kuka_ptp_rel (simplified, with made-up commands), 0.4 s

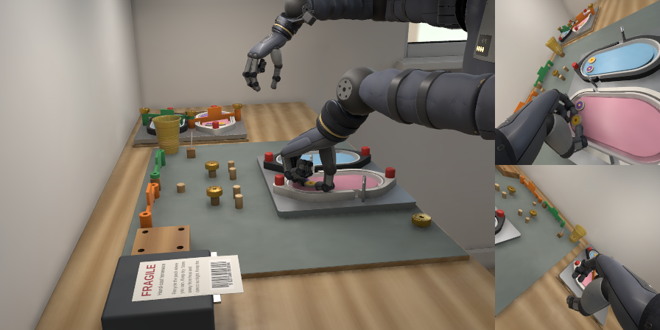R joints 87 81 -86 110 79 -55 18, 519 -371 146, 0 0 -100, 97 26 0, 34, tips 15 22 124, 24 71 126, 6 71 125, -10 40 66, -22 39 60. L joints 68 47 -83 112 62 -51 18, 501 95 30, 0 0 -100, -64 77 0, 10, tips 18 -29 106, 18 -63 108, 6 -44 66, -10 -41 59, -22 -41 54. Torso joints 637. Base. Camera 682 869 360, -8 -94 -33, -99 10 -3

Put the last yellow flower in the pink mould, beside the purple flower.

R: GRIP(33.6)
L: GRIP(10.4)
L: SET_thumb({thumb_x 0.8, thumb_y 2.1, thumb_z 0.5})
L: SET_index({index_x -0.4, index_y -4.3, index_z 1.8})
